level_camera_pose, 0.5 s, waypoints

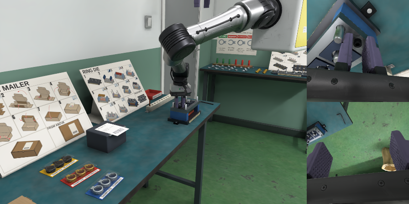R 318 -123 1689, 0 100 0, 73 0 68, 94. L 131 377 1133, 0 100 0, -100 0 -7, 19. Base. Camera 1271, 0 31 95, 100 0 0
R579469672500600500573500568094 L533594533500600500400500493019 B500500500

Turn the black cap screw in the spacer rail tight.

L533589533500600500406500467019
